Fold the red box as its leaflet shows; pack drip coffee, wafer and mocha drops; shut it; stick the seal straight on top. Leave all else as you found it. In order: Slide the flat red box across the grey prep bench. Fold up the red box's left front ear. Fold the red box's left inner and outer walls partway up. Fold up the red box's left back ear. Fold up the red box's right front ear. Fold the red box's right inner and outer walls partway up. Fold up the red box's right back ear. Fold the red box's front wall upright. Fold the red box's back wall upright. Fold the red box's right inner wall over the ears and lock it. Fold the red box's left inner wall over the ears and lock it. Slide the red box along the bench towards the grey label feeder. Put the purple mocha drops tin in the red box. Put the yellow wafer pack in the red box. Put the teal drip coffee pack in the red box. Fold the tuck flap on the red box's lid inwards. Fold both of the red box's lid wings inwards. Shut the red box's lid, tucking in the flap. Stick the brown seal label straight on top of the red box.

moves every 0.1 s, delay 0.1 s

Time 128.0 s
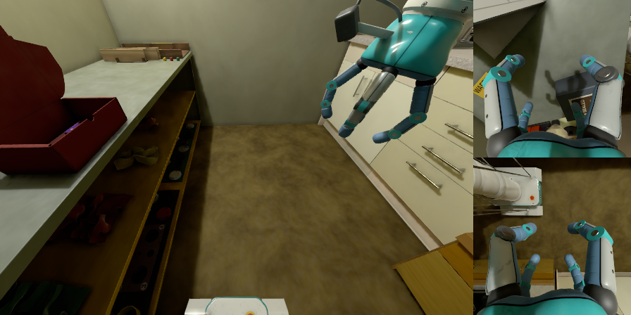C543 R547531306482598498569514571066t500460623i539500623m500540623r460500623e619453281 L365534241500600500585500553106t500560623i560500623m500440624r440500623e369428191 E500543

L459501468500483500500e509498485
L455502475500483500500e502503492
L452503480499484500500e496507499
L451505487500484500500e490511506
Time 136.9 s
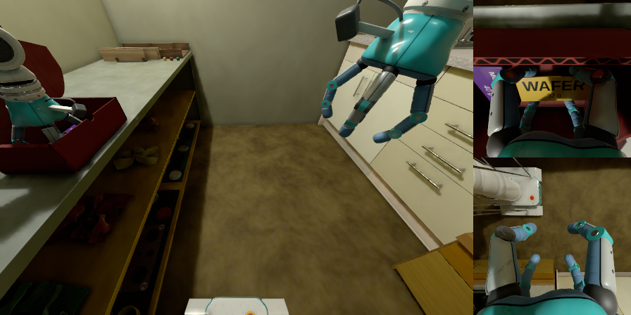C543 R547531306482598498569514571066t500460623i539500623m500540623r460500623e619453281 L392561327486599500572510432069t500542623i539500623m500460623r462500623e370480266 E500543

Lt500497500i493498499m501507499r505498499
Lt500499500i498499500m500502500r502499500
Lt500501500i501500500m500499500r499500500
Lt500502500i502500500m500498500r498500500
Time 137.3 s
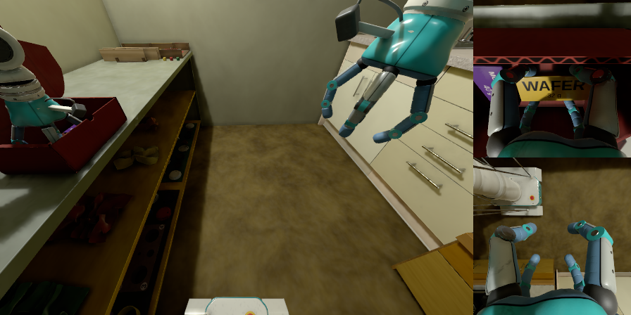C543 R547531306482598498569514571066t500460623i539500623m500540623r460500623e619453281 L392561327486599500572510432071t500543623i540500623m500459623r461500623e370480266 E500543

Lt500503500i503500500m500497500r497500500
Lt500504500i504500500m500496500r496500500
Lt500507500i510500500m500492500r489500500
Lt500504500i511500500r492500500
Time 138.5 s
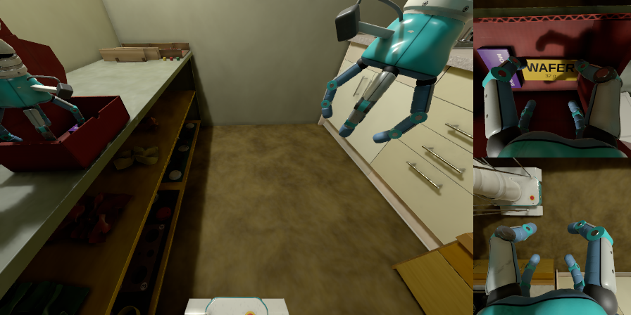C543 R547531306482598498569514571066t500460623i539500623m500540623r460500623e619453281 L392545327486599500573510432090t500552623i554500623m500448623r448500623e367472264 E500543

L504460480501491499500t500513500i511500500m500486500r486500500
L507473465502484499500t500510500
L510483452503478499500t500505500e484479470
L510489446502476499500
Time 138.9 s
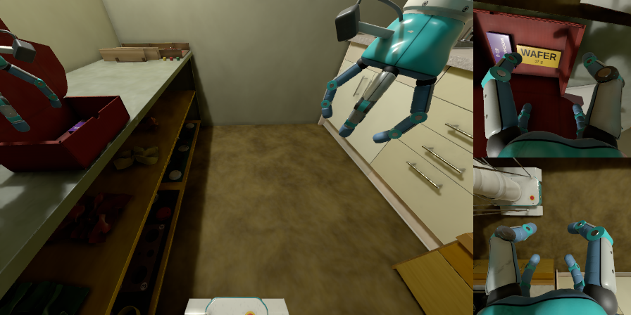C543 R547531306482598498569514571066t500460623i539500623m500540623r460500623e619453281 L395533313487599500586511450116t500565623i565500623m500435624r435500623e361463255 E500543

L509489447503476499500
L504489448503475499500
L496490449502475499500
L486492451502475498500
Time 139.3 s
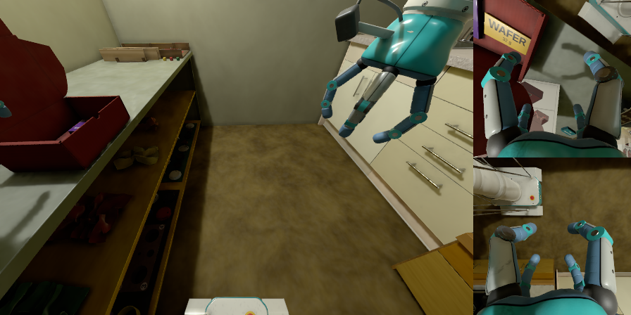C543 R547531306482598498569514571066t500460623i539500623m500540623r460500623e619453281 L396529290489599500598511485118t500566623i565500623m500435623r434500623e356454238 E500543

L477493453502475498500
L472493453502476499500
L470493454502476499500
L469493455502475499500
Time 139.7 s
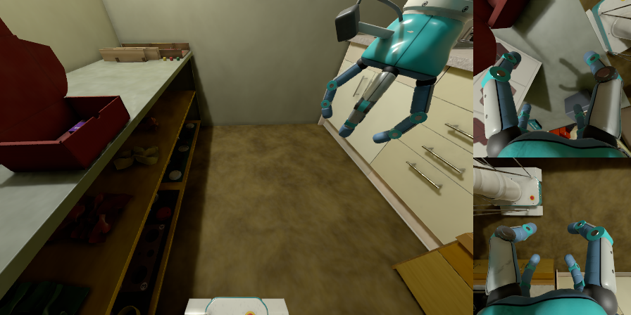C543 R547531306482598498569514571066t500460623i539500623m500540623r460500623e619453281 L385526270491600500597509522118t500566623i565500623m500435623r434500623e358438215 E500543

L469493455502475499500e523467451
L469493454502476499500e527471454
L469493455502476499500e529474459
L468495456501476499500e528479466
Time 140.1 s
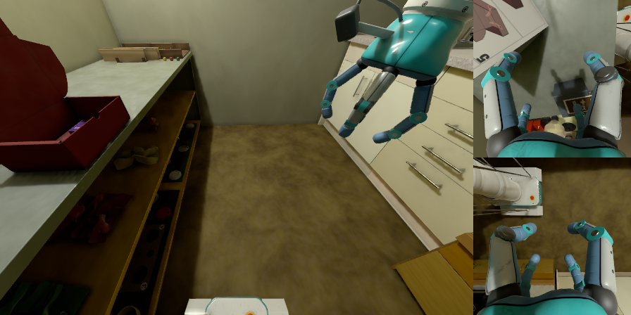C543 R547531306482598498569514571066t500460623i539500623m500540623r460500623e619453281 L371524251493600500582506556118t500566623i565500623m500435623r434500623e370424195 E500543

L467497459501476499500e523486474
L464502464501477499500
L461507469501477499500
L459512473501477499500
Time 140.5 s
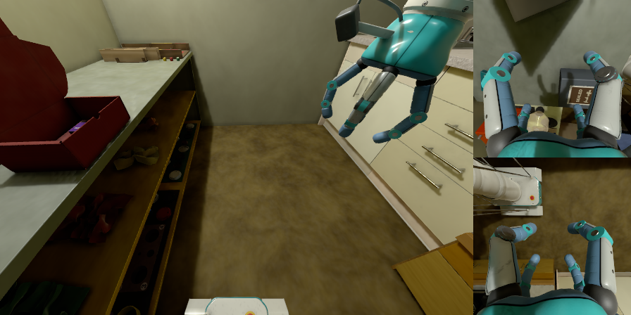C543 R547531306482598498569514571066t500460623i539500623m500540623r460500623e619453281 L356525235495600500558503582118t500566623i565500623m500435623r434500623e377421187 E500543

L459514477500478499500
L459515478500478499500
L458515478500478500500e487515504
L458515478500478500500
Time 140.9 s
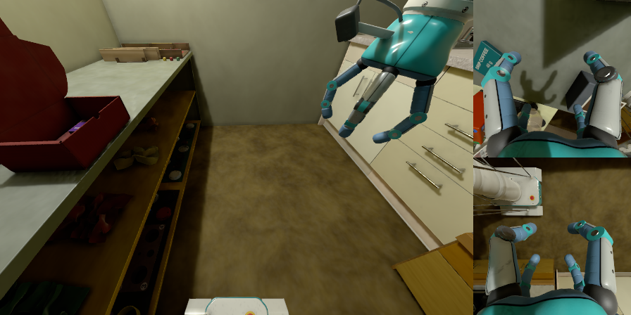C543 R547531306482598498569514571066t500460623i539500623m500540623r460500623e619453281 L338532225497600499527502596118t500566623i565500623m500435623r434500623e372425188 E500543

L459515478501478499500
L458515478501478500500
L458515478500478500500
L458515477500478499500
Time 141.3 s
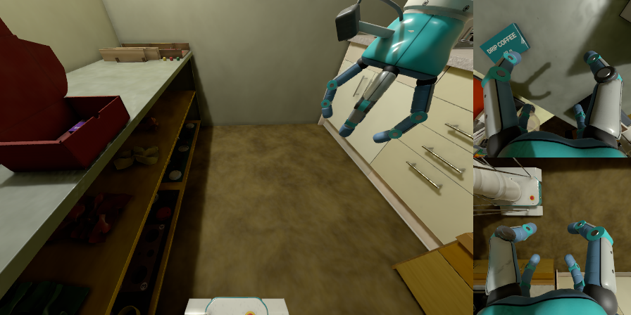C543 R547531306482598498569514571066t500460623i539500623m500540623r460500623e619453281 L320539215499600499493501600118t500566623i565500623m500435623r434500623e365433193 E500543

L460514478501479499500
L468511484500483500500
L478507489500488500500e489514521
L483503490500491500500e490508531
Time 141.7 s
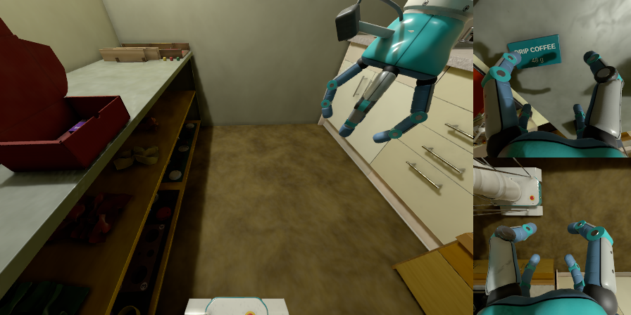C543 R547531306482598498569514571066t500460623i539500623m500540623r460500623e620453281 L306544208501600500468500595118t500566623i565500623m500435623r434500623e359442201 E500543

L482503490500491501500e489511538
L483506492500492501500
L490504496501495500500
hold
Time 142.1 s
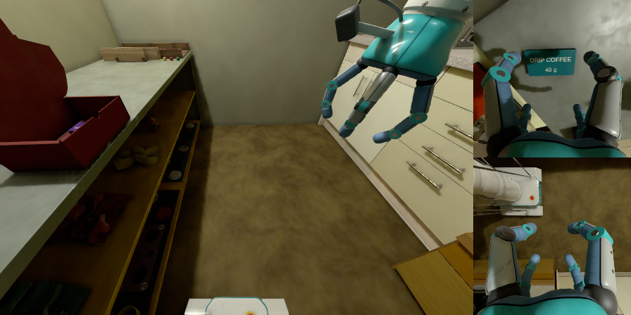C543 R547531306483598498569514571066t500460623i539500623m500540623r460500623e620453281 L300547205501600500459500591118t500566623i565500623m500435623r434500623e355448214 E500543

hold
hold
hold
hold
L500499500
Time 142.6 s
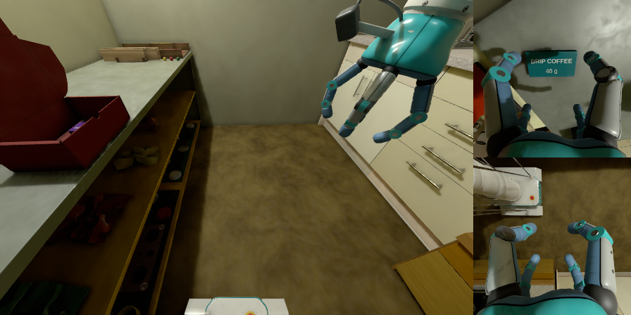C543 R547531306482598498569514571066t500460623i539500623m500540623r460500623e619453281 L300547205500600500458500591118t500566623i565500623m500435623r434500623e355448214 E500543

hold
hold
L499502500
L494515502500499501500
L490529504500498501500e492536521
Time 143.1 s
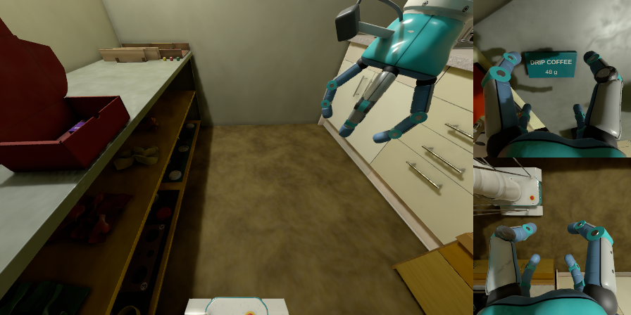C543 R547531306482598498569514571066t500460623i539500623m500540623r460500623e619453281 L298549205500600500457499590118t500566623i565500623m500435623r434500623e354451217 E500543

L492533503e493539514
L497527500500499500500t500496500i497500500m500502500r504500500e497529506
L500517499t500495501i495500501m500504501r505500501e498518500
L500510499t500497500i497500500m500501500r502500500e499511499
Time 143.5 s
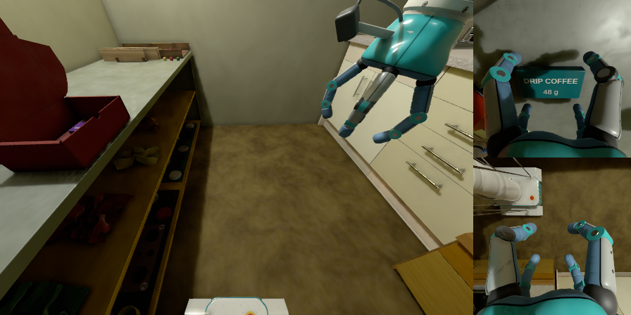C543 R547531306482598498569514571066t500460623i539500623m500540623r460500623e619453281 L296561206500600500456500590113t500563623i563500623m500436624r437500623e352464221 E500543

Lt500498501i496500501m500503501r503500501e500504499
Lt500495500i491500501m500508501r509500501
Lt500501500i499500500m500500499r501500500
L500499500t500497500i494500500m500505500r506500500
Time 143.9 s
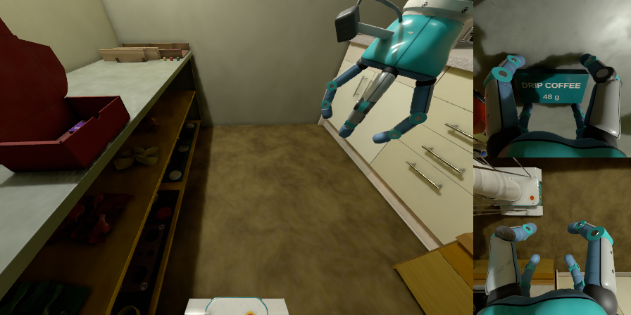C543 R547531306482598498569514571066t500460623i539500623m500540623r460500623e619453281 L296563206500600500456500590104t500559624i557500624m500441624r443500624e352465220 E500543

Lt500498499i499500499m500501499r501500499
Lm500503499
Li501500499m500499499r499500499
Lt500497500i494500500m500505500r506500500
Lt500499500i501500500m500501500r501500500
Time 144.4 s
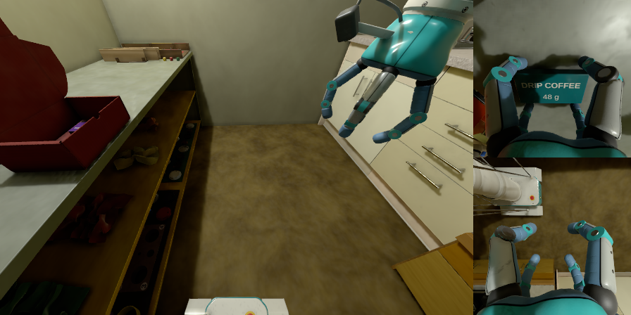C543 R547531306482598498569514571066t500460623i539500623m500540623r460500623e619453281 L296563206500600500456500590101t500557623i555500623m500443623r444500623e352465220 E500543

Lt500497500i495500500m500506500r505500500
L500499500i498500500m500502500r502500500
Lt500496500i496500500m500505500r503500500
L500500500t500496500r502500500e500500497
Lt500499500i498500500m500502500r502500500
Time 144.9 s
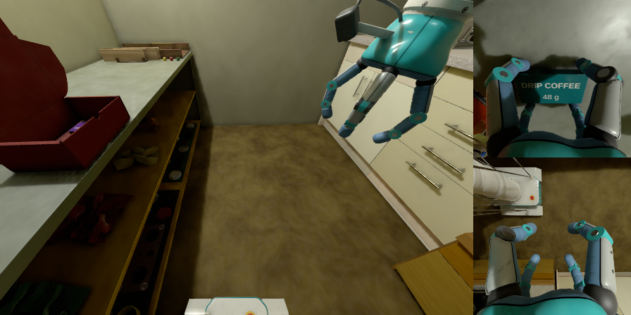C543 R547531306482598498569514571066t500460623i539500623m500540623r460500623e619453281 L296563206500600500456499590090t500552623i551500623m500449623r449500623e352465220 E500543

Lt500496500i492500500m500507500r508500500
Lt500501500i499500500m500501500r501500500
Lt500496500i494500500m500507500r507500500
Lt500498500i501500500m500499500r503500500
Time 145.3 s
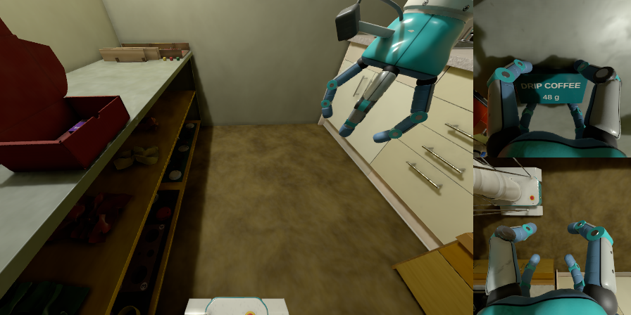C543 R547531306482598498569514571066t500460623i539500623m500540623r460500623e619453281 L296563206500600500456500590086t500551623i548500623m500452623r452500623e352465220 E500543

Lt500489500r505500500
Lt500499500i497500500m500503500r502500500
Lt500497500i491500499m500511499r508500499
Lt500494499i485500498m500517498r514500498
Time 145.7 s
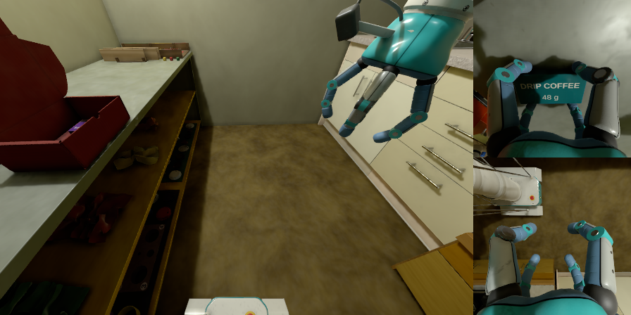C543 R547531306482598498569514571066t500460623i539500623m500540623r460500623e619453281 L296563206500600500456500590082t500548623i547500623m500453623r454500623e352465220 E500543

Lt500491499i486500498m500516498r515499498
hold
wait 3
Le500502504
hold
